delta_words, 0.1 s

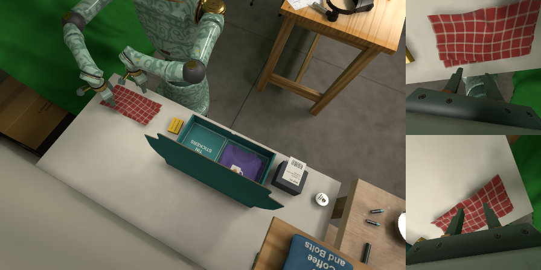R -433 984 602, 1 100 3, -64 -2 77, 43. L -290 980 677, -1 100 -2, -65 1 76, 48. Base. Camera 1864, 2 92 39, 100 -2 0

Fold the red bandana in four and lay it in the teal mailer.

R right 15 down 3 near 7 ccw 9 L left 12 down 3 away 13 ccw 8 tipleft 1
